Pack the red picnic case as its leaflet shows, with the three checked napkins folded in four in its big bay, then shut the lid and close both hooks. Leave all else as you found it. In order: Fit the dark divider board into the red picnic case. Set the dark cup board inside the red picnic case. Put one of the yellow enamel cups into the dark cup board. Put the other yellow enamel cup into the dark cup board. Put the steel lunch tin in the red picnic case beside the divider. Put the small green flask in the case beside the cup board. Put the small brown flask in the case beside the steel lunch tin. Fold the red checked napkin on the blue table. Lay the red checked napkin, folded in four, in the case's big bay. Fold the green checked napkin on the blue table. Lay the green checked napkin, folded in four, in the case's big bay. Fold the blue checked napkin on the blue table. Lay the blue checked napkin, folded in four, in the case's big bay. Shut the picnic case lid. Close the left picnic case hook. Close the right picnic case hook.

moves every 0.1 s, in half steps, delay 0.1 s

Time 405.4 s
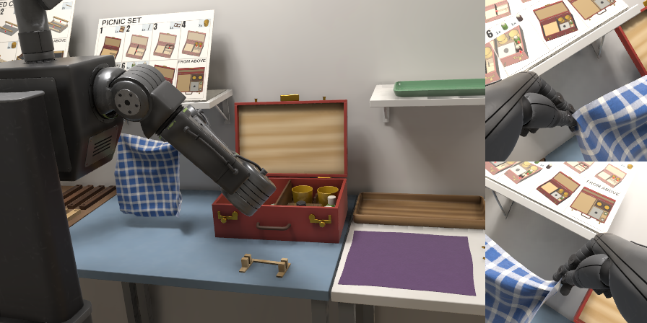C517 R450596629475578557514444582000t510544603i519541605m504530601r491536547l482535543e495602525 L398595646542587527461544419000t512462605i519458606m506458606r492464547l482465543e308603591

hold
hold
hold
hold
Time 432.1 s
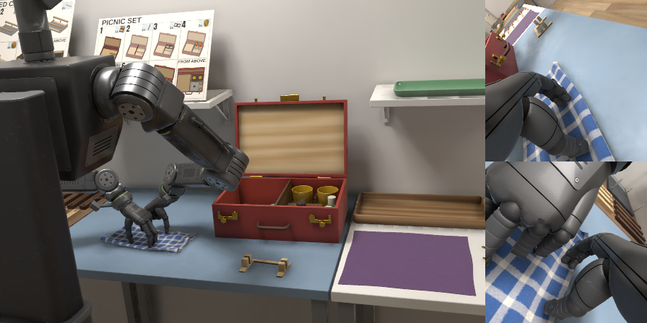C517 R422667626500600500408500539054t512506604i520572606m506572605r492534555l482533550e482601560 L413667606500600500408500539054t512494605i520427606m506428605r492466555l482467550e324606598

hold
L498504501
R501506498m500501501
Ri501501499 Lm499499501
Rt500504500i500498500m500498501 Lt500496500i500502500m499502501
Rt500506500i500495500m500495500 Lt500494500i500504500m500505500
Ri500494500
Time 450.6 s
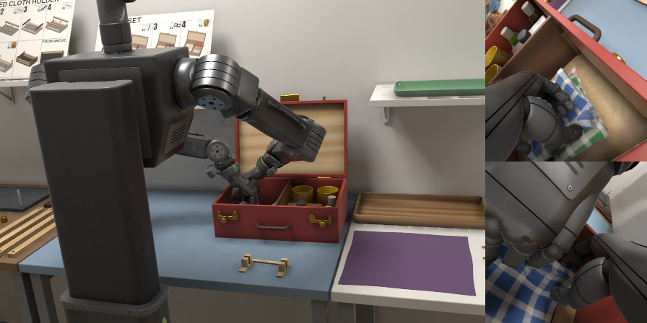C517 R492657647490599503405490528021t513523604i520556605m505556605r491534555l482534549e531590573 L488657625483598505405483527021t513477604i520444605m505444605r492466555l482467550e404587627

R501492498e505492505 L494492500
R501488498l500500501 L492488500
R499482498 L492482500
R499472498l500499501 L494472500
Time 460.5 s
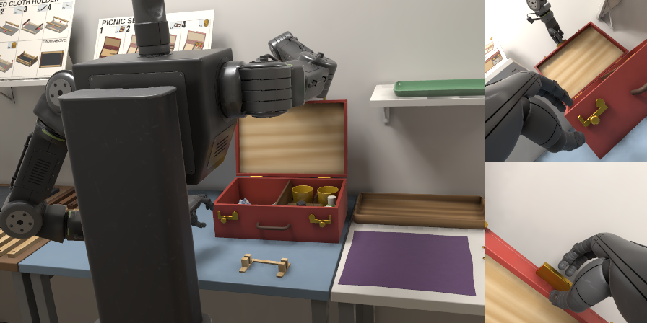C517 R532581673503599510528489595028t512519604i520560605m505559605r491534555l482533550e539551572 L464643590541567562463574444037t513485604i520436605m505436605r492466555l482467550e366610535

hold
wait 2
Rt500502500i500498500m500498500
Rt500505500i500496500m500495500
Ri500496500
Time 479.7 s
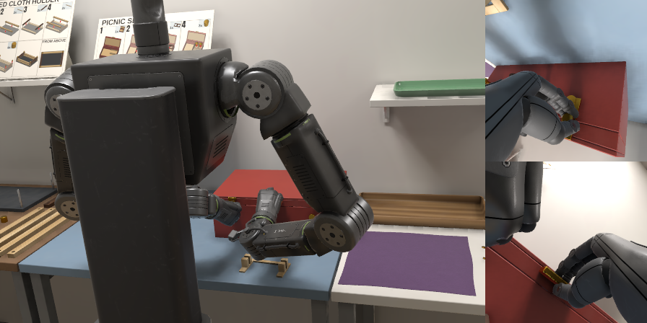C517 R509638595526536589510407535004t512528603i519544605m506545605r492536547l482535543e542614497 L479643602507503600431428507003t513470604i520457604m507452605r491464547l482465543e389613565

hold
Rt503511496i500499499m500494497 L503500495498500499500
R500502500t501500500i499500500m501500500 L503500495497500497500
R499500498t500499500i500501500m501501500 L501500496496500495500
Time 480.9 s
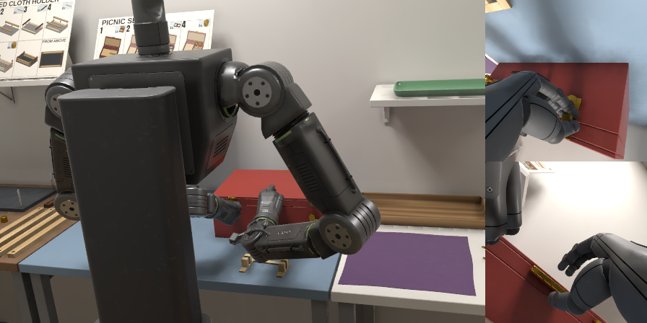C517 R511637586525538589504408538031t512516604i520559605m505560605r492534552l482533547e546611489 L479643602506505600428431508003t513470604i520458604m506452605r491464547l482465543e388613564

R549508461490478465500r500500502l501500501
R551510467490478463500l501500501
R551510469490476463500t500501500r500500502l501499502
R552510471488478464500l500500501
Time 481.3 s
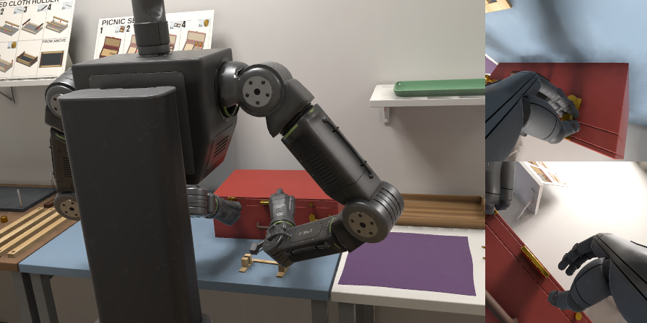C517 R518639581522538590482411542029t513518605i520560605m505561605r492534554l482533548e557602485 L479643602506506600429431508003t513470604i520458604m506452605r491464547l482465543e388613564

R552512471488478464500r500500502l500500502
R551514475488478464500
R550516478488478464500
R549518482488478464500
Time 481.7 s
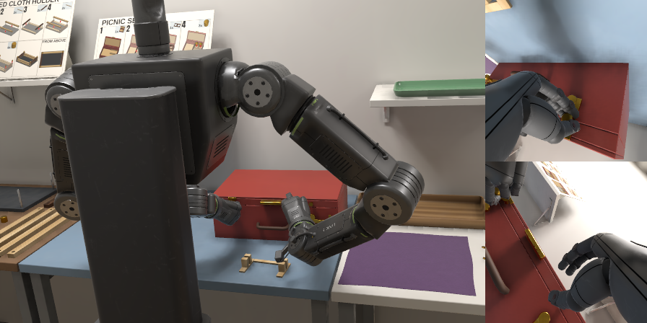C517 R526641577519540590461419544029t513518605i520560605m505561605r492534555l482533550e565593484 L479643602506505600429431508003t513470604i520458604m506452605r491464547l482465543e388613564

R548518486488476464500
R547520491490476463500
R544522494490476463500
R543524498490478463500
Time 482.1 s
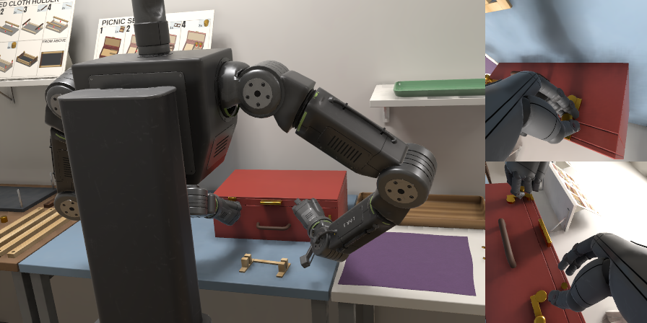C517 R533644576515542589441432543029t513518605i520560605m505561605r492534555l482533550e571586485 L479643602506505600429431508003t513470604i520458604m506452605r491464547l482465543e388613564

R543526498488478464500
R540524501488480466500
R537522500489482470500
R529516500492486477500
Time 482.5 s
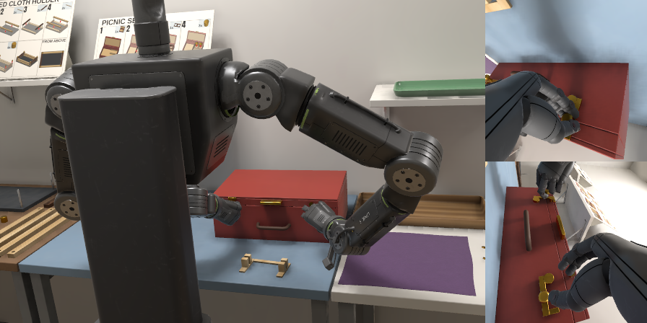C517 R539648576513545588425447539029t513518605i520560605m505561605r492534555l482533550e574582487 L479643602506506600429431508003t513470604i520458604m506452605r491464547l482465543e388613564

R521510500493490483500 Lt501476489i499502499
R510506499
hold
hold
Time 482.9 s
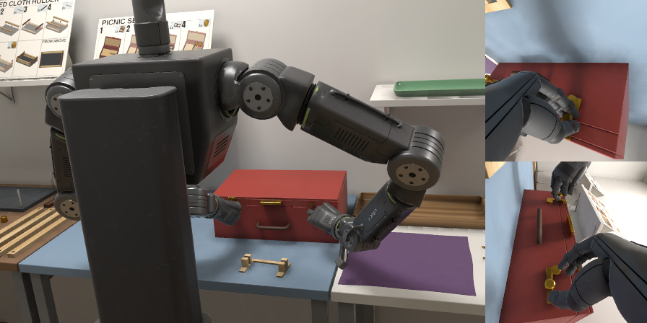C517 R542650576513547588420453537029t513518605i520560605m505561605r492534555l482533550e575580488 L479643602506506600429431508003t513470604i520457604m506452605r491464547l482465543e388613564

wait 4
R499498496
hold
hold
hold
R499500502
R500504506
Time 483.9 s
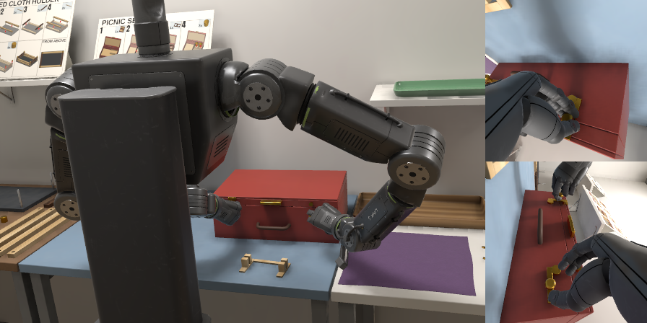C517 R542650576513547587419453537029t513518605i520560605m505561605r492534555l482533550e575580488 L479643602506506600429431508003t513470604i520457604m506452605r491464547l482465543e388613564

R501508516
R503512524
R502512529
R504512528
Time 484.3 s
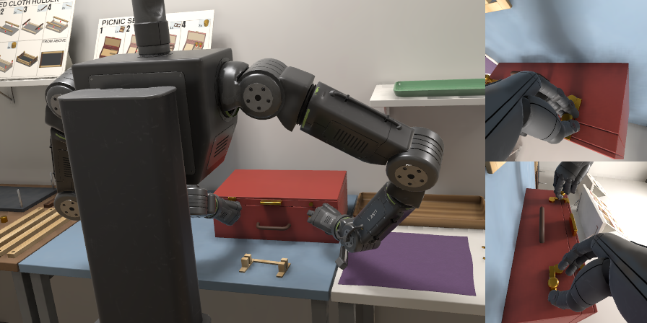C517 R542651579513547587420453537029t513518605i520560605m505561605r492534555l482533550e574583490 L479643602506506600429431508003t513470604i520457604m506452605r491464547l482465543e388613564

R502510520
R502506514
R500504506
Lt500476489i499501500m498517489
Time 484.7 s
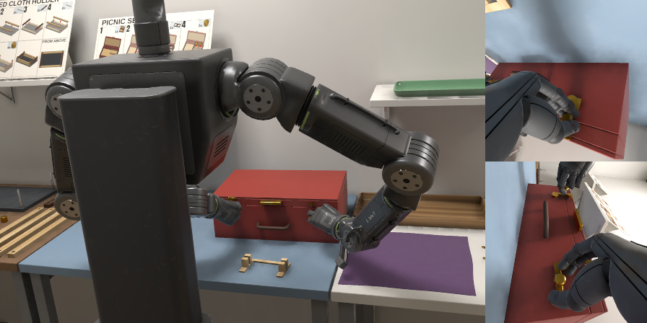C517 R542653582513547588419453537029t513518605i520560605m505561605r492534555l482533550e573584492 L479643602506506600429431508003t513470604i520457604m506452605r491464547l482465543e388613564

hold
hold
Rt500503500i500498500m500498500
Rt500505500i500496500m500496500 Li499503499
Rt500505500i500496500
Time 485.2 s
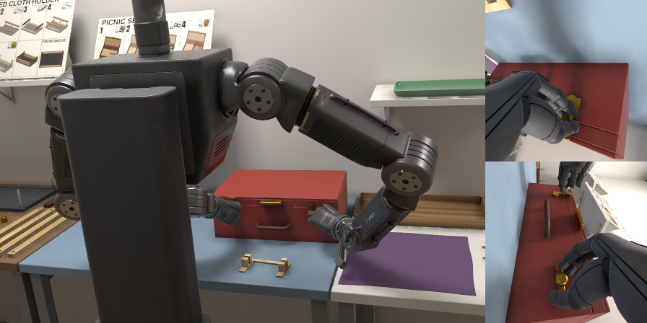C517 R542653582513547587419453537025t513521605i520558605m505559605r492534555l482533550e573585492 L479643602506506600429431508003t513470604i520457605m505452605r491464547l482465543e388613564

Rt500505500i500495500m500496500 L500500494
Rt500504500i500495500m500496500
Rt500504500i500495500m500496500
Rt500504500i500495500m500496500
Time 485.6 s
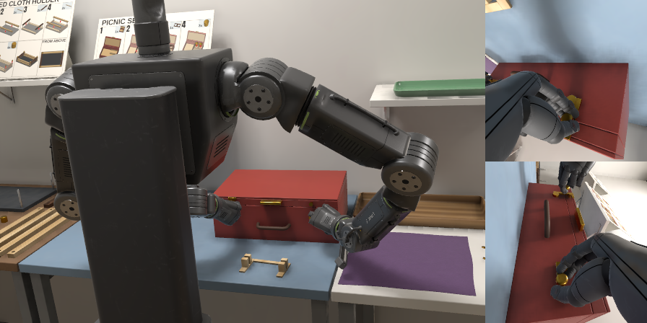C517 R542653582513547587420453537014t513526605i520552605m505554605r492534555l482533550e573585492 L479643602506506600429431508003t513470604i520457605m505452605r491464547l482465543e388613564

Rt500505500i500497500m500496500
Rt500505500i500501500m500496501
Rt500501499i500499499m501500500
Rt501510496i499493498m500496498r500500499l500500499
Rt501518493i498488497m499492496r500500497l500500498
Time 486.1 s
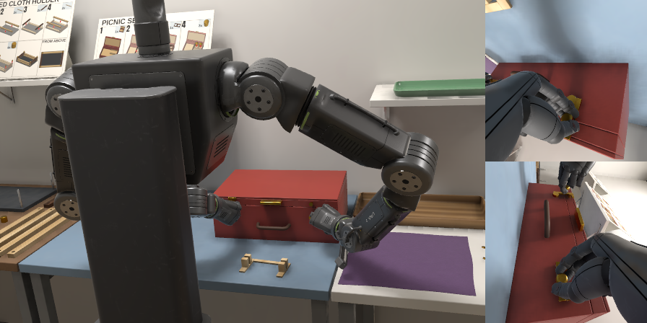C517 R542653582513547587420453537009t513529604i520551605m506551605r492534555l482533550e573585492 L479643602506506600429431508003t513470604i520457605m505452605r491464547l482465543e388613564

Rt502519493i498488496m499492496l501500498
Rl501500498
Rm500493496r500500498l501500498
Rr500500498l500500498
Rt502519492m500492496r500500498l500500498
hold
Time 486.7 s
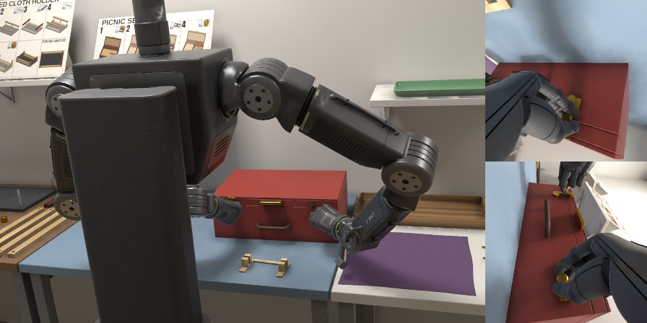C517 R542653582513547587420453537007t513530604i520549605m505550604r492534550l482533545e573585492 L479643602506506600429431508003t513470604i520457605m505452605r491464547l482465543e388613564

Rt502520492i498489496r499500498l500500498
Rr499500498
R499496496501500496500r500500498l500501498
R499494496501500489500r500501498
R499492496498502480500
R499488496498502471500
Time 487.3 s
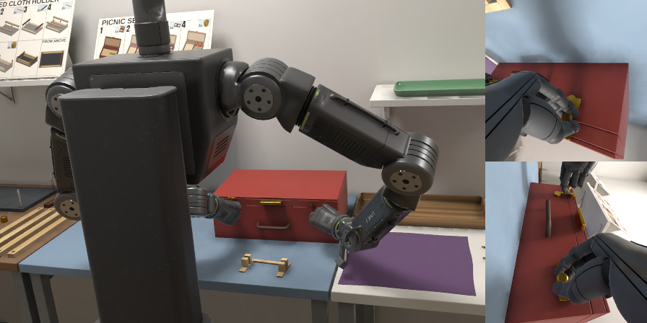C517 R542653582515546587418457537006t513530604i521549605m505550604r492534548l482534543e573584491 L479643602506506600429431508003t513470604i520457605m505452605r491464547l482465543e388613564

R497486497498502465500
R497486497499502459500t503521491i497488495m500491496r500501499l500501500
R497486497498502455500t503523489i497487494m500490495
R495484497497502453500t504525488i497486494m499489494
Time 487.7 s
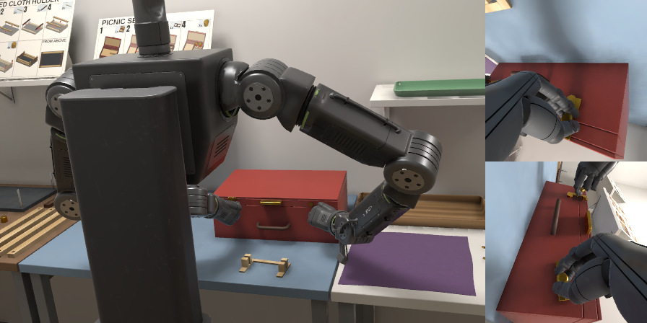C517 R543651582526543586411475539006t513530604i521549605m506550605r492535547l482535543e574583488 L479643602506506600429431508003t513470604i520457605m505452605r491464547l482465543e388613564

R495484497497502453500r500501500
R493484498497500453500
R491484498498500455500t503524489i496488495
R491486498498500455500e476524465
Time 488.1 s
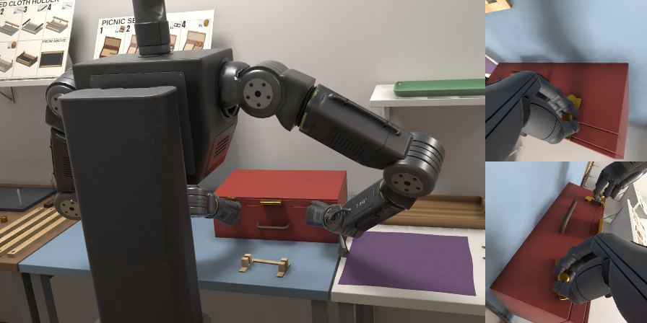C517 R543649582537537585408499540005t513531604i522548605m504550604r492536547l482535543e572583484 L479643602506506600429431508003t513470604i520457605m505452605r491464547l482465543e388613564

R489486499498498455500
R489486499499498452500
R487486499499496452500
R487488499497498453500
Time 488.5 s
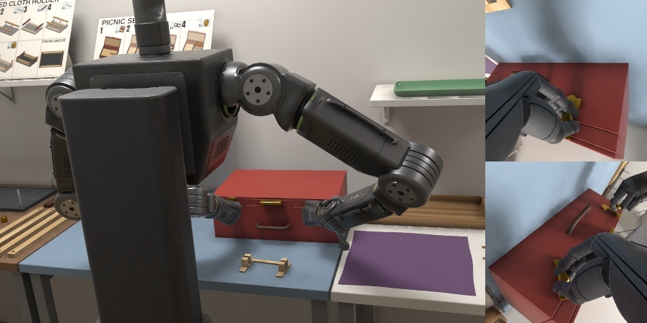C517 R542647583544528585411521539005t512531604i521547605m504550604r492536547l482535543e570586481 L479643602506506600429430508003t513470604i520457605m505452605r491464547l482465543e388613564

R485490500497496453500
R485490500495496454500
R485492500495496454500
R485494500495496454500 Lt499476489i499502499
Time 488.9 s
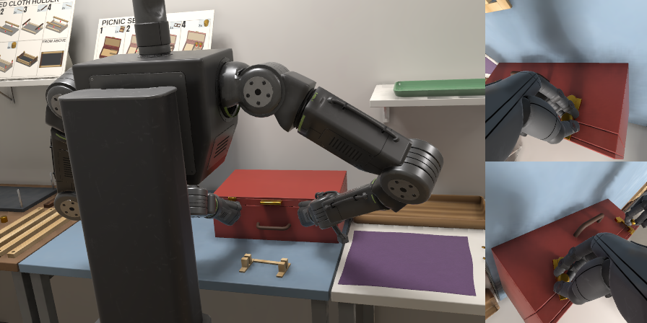C517 R541645583548518586418543537005t512531604i521547605m504550605r492536547l482535543e571585484 L479643602506506600429430508003t513470604i520457605m505452605r491464547l482465543e388613564

R485494500495494454500
R485496500494494458500t506524489m500488494l500500499
R485496500495494462500
R487498499497496466500
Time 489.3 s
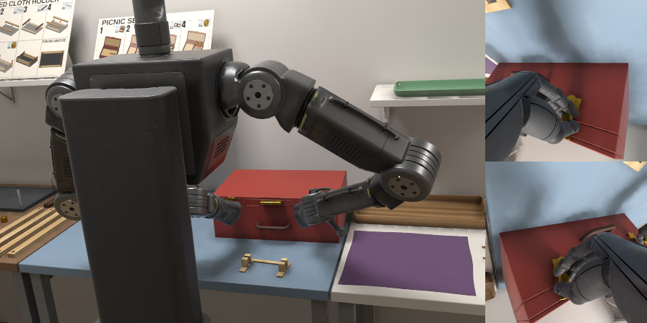C517 R540644583549509587429562534005t512531604i521546604m504550605r492536547l482535543e572586487 L479643602506506600429430508003t512470604i520457605m505452605r491464547l482465543e388613564

R487498499496496470500
R487498499497496476500
R489500499498496484500
hold
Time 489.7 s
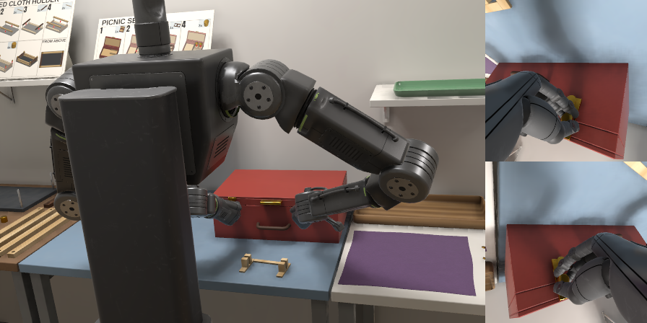C517 R538643584548503588439573531005t512530604i521546604m504550605r492536547l482535542e571587489 L479643602506506600429431508003t512470604i520457605m505452605r491464547l482465543e388613564

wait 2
R495502497500500500500
hold
Rt505519492i497492497m501491495 Lt499482492i500502499m499513492
R497502497t502507498i499497499m500497498 Lt499494498i500501500m500505498
R499500496t500499500i500501500m500501500 L501500496t500501500i500499500m500499500
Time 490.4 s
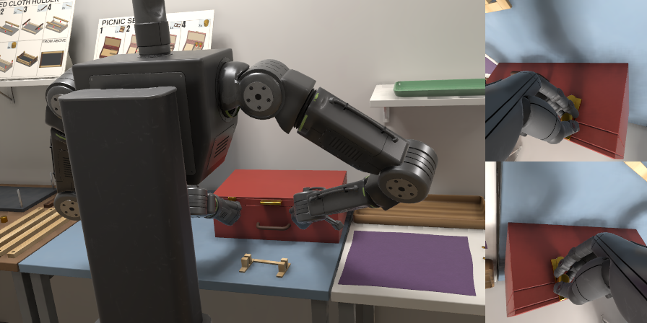C517 R538643584548503588439573531006t511529604i521546604m504550605r492536547l482535542e571587489 L479643602506506600429431508005t512472604i520457605m505452605r491464547l482465543e388613564

Rt500499500m499501500 Lt500501500i500498500
Rt500499500i500502500m500502500 L499500498t500501500i500498500m500498500
R499498496t500499500i500503500m500502500 Lt500501500i500498500m500498500
R498498494t501494500i500507500m500505500r500499501l500500501 L497500497t499504500i500493500m500494500r500501501l500500501
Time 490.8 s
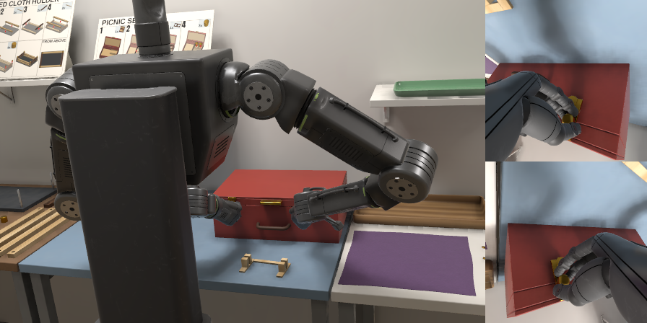C517 R538643583548503588439573531011t511527604i521548605m504553605r492536547l482535542e571587489 L479643602507506600429431509010t513474604i520454605m505450605r491464547l482465543e388613564

R497498490t501489500i501514500m501512499r500500503l500499503 L496500493t499511500i500484500m500489500r500500503l501502502
R496498485t501485500i500517501m501516500r500499503l501498505 L494500485t500516499i500481500m500485500r500501504l500502504
R492498473t501483500i499518501m501517500r500497504l500499503 L490500474t500517500i500481500m500483500l500501503
R489496462t501482500i499518500m501517500r500498503 L485498463t500517500i500483500m500482500r500502504
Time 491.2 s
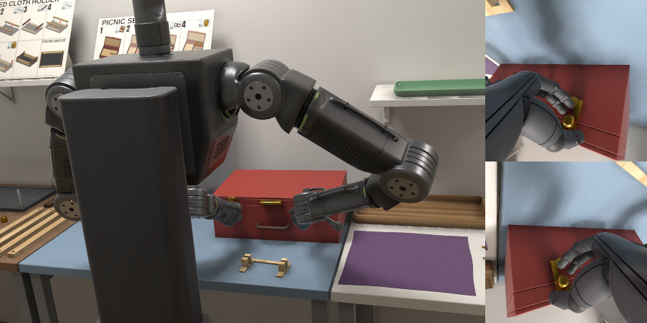C517 R538643582548503588439573531043t512513605i521567605m504569605r492534551l482533547e571586488 L478643600507506600429430509042t512489604i520434605m505434605r492465551l482467546e388613564

R488490449t500482500i499517500m501517500r500499503l500500501 L480490452t500517500i500483500m500482500l500500501
R490482443t500483499i500516499m501515500r500501504l501500503 L475480447t500517499i500483499m500482500r500501503l500500501e476504465
R496470441 L469468449i500488499l501500501e469506455
R501460444t500494499i500505499r500500502l501500502 L466460454r500500502l501500501e464504446
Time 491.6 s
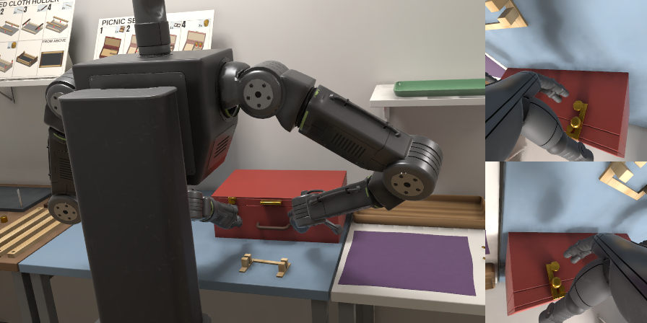C517 R536641574548503588439573531080t512491604i520587605m506588606r492534555l482533549e573582484 L475641593507506600429431509081t512509604i520413605m505412605r492466554l482467548e384614559

R504454447l500500501 L463454458r500500501l500500501e463504442
R506450448 L464452462l500500501e464502439
R505452453 L465454466l500500502e468502438
R506458457 L468458469e470500440
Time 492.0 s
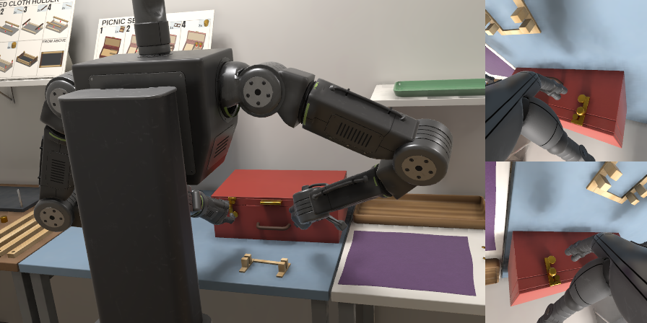C517 R537634566548503588439573531080t512489603i520589604m506589605r492534556l482533550e576573481 L470634587507506600429431509081t512511603i520411604m505411605r492466555l482467549e379615550

R503468468 L475468476e479500448
R502476477 L483476484e486500458
R501486487 L489486491
hold
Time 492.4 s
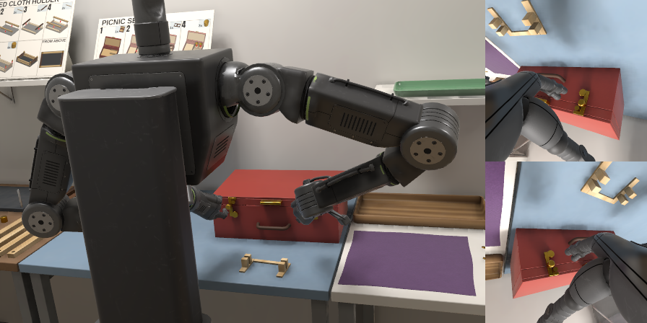C517 R538629561548503588439573531080t512489603i520589604m506589605r492534556l482533550e578567480 L467630583507506600429430509081t512511603i520411604m505411605r492466555l482467550e376615543

hold
hold
hold
hold
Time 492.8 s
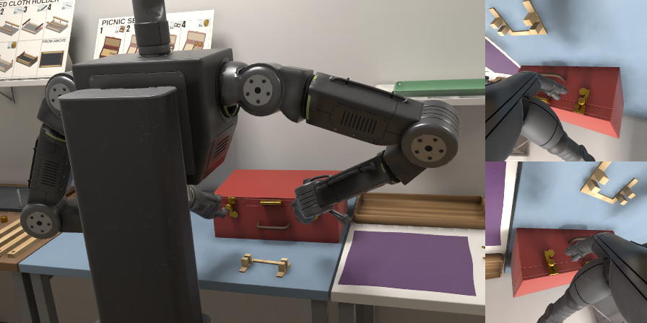C517 R538629561548503588439573531080t512489603i520589604m506589605r492534556l482533550e578567480 L467630583507506600429430509081t512511603i520411604m505411605r492466555l482467550e376614542

hold
L498500499
hold
hold
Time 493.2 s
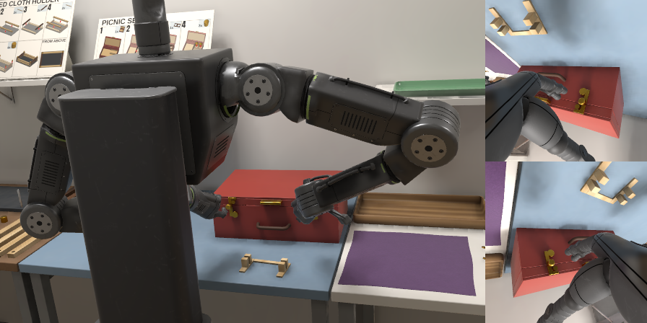C517 R538629561548503588439573531080t512489603i520589604m506589605r492534556l482533550e578567480 L467630583506506600429430509081t512511603i520411604m505411605r492466555l482467550e376614542

hold
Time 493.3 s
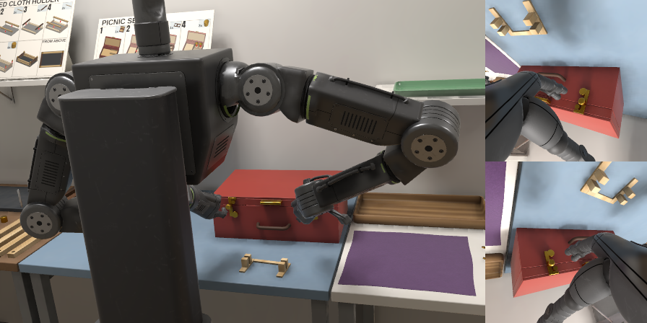C517 R538629561548503588439573531080t512489603i520589604m506589605r492534556l482533550e578567480 L467630583507506600429430509081t512511603i520411604m505411605r492466555l482467550e376614542

hold
hold
L498498499
done
